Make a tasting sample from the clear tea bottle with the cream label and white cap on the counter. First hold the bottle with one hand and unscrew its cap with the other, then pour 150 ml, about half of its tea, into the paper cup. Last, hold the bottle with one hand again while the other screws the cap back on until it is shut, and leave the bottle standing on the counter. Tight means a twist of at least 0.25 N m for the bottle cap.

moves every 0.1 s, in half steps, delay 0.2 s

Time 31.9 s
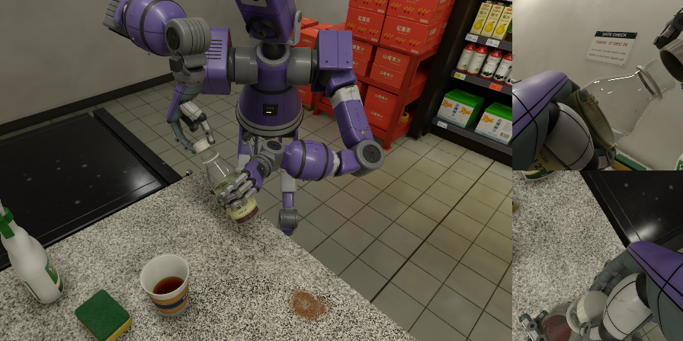C539 R470606403551580470421558520034t515521625i523570625m507571625r490543556e419558470 L479633390419525447466554577045t520474621i522396625m504432623r486430620e582649448

hold
hold
hold
hold
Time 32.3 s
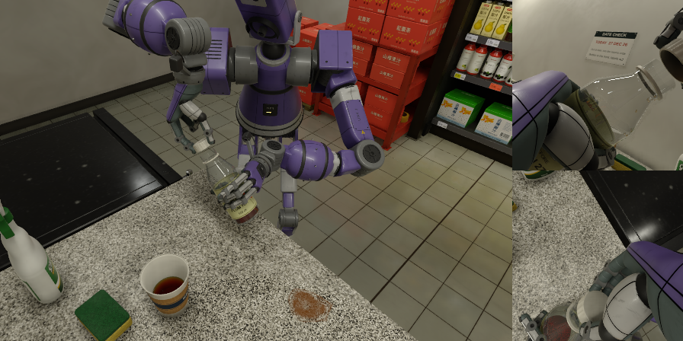C539 R470606403551580470421558520034t515521625i523570625m507571625r490543556e419558470 L479633390419525447466554577045t520474621i522396625m504432623r486430620e582649448

hold
hold
hold
R500502498
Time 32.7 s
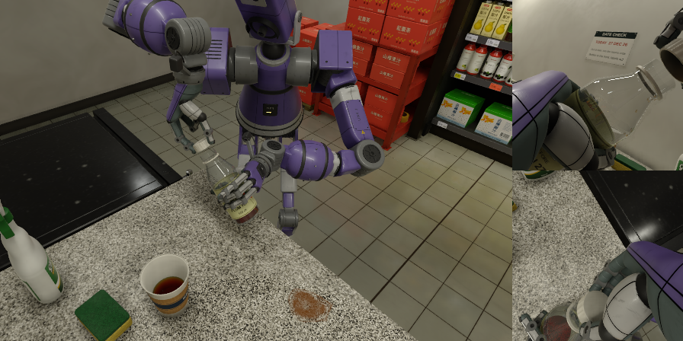C539 R470606403551580470421558520034t515521625i523570625m507571625r490543556e419558470 L479633390419525447466554577045t520474621i522396625m504432623r486430620e582649448

R499504496
hold
R500502498
Rt502529491i499486496
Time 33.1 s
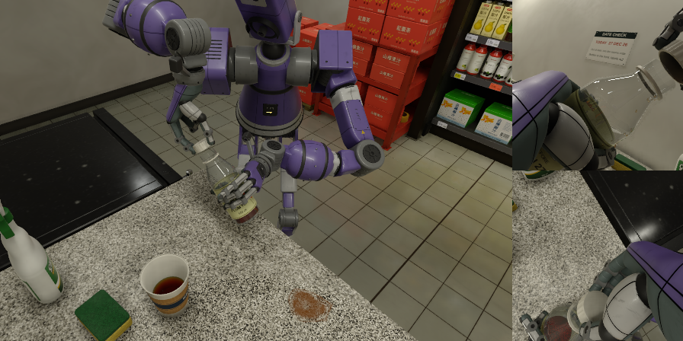C539 R470606402551580470421558520034t515521625i523570625m507571625r490543556e419558469 L479633390419525447466554577045t520474621i522396625m504432623r486430620e582649448

hold
hold
R502504500
R502506498
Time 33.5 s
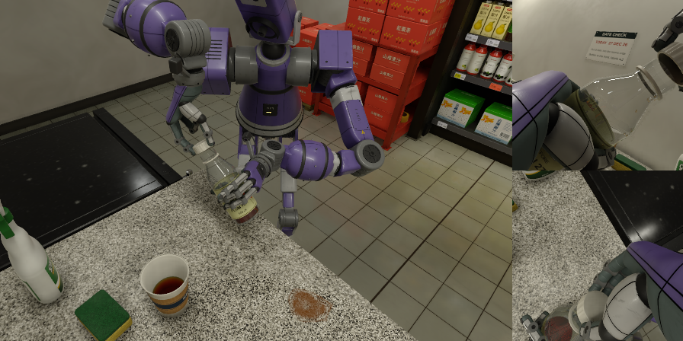C539 R470606402551580470421558520034t515521624i524570625m507571625r490543556e419558469 L479633390419525447466554577045t520474621i522396625m504432623r486430620e582649448

R504508497
R504508497
R506510497
R508510497
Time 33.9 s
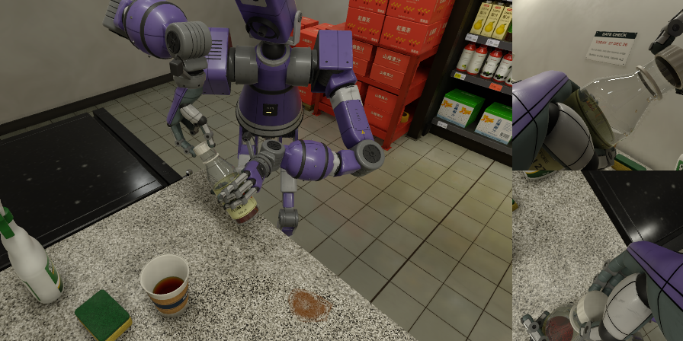C539 R470608402551580470421558520034t515521624i524570625m507571625r490543556e419558469 L479633390419525447466554577045t520474621i522396625m504432623r486430620e582649448

R507510495
R507512495t502533488i498484495m499484494
Rt503537486i498482494m499482493 L498496502
Rt504541484i498481494m499480493
